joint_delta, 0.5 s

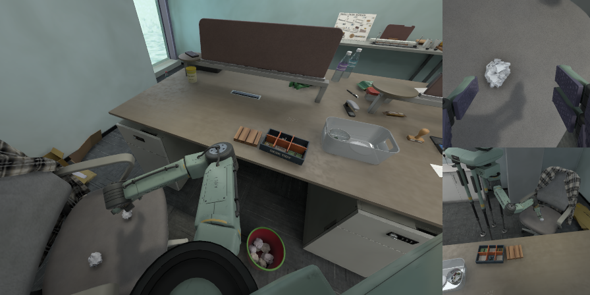R joints 31 77 -108 116 44 -67 -112, 685 255 635, 41 22 -88, 47 -88 0, 84. Torso joints 601. Base. Camera 231 -29 1331, 65 -25 -72, -36 -93 0

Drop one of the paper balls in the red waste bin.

R439478496436485534474500 B500500500
